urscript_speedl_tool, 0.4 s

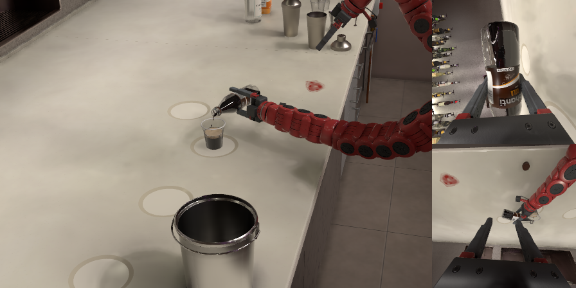R 307 725 1924, -53 82 23, -40 0 -92, 52. L 15 925 1956, -70 1 71, -4 100 -6, 59. Camera 1028, -2 49 87, 100 5 0

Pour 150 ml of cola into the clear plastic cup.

speedl(in_tool([0.000, 0.000, 0.000, 0.00, 0.00, 0.00]), a=5) # right
rq_move(88) # right
speedl(in_tool([0.000, 0.022, 0.000, -0.03, 0.00, 0.19]), a=5) # left
rq_move(82) # left
